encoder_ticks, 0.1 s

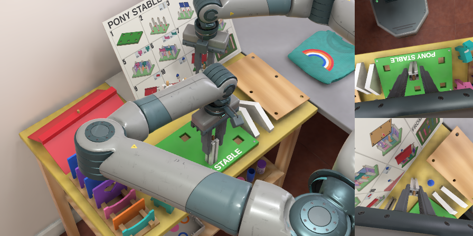R joints 79 27 -80 85 -101 94 -59, 677 -143 818, 0 0 -100, -90 -43 0, 24. L joints 89 24 -98 121 84 -83 94, 467 44 818, 1 0 -100, 6 100 0, 37. Torso joints 619. Base. Camera -26 666 1908, 45 -44 -78, -70 -71 0
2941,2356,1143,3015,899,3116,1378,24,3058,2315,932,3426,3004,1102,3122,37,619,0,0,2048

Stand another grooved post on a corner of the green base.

2941,2356,1144,3016,899,3116,1378,1,3081,2316,946,3432,3033,1094,3123,37,619,0,0,2048
